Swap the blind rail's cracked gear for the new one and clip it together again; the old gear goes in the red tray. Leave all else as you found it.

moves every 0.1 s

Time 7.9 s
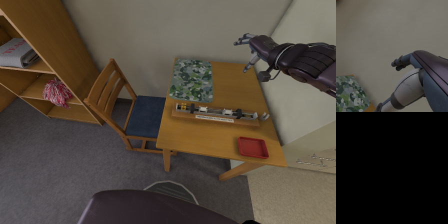C556 R565567355488580558470441575081t513489603i520589604m505590605r492534556l482533550e612546255 E517555

R536523498474520519500e502517498
R528519492475515519500e501514498
R522512489478512520500e501513496
R517505487481509521500e501513497
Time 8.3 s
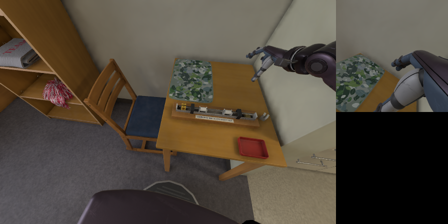C556 R578576351471591529506472596081t513489603i520589604m505590605r492534556l482533550e612552254 E517555

R513499487484506521500e501510497
R509496487487503519500e501510496
R505495487489501517500e501507496
R502495488491500515500e501505496
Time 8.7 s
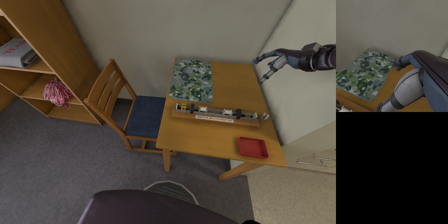C556 R581574346451586516514490598081t513489603i520589604m505590605r492534556l482533550e612556253 E517555

R501494490493500512500e501503496
R501495492496499509500e501504497
R500496495498499505500e500504500
R499498497499500502500
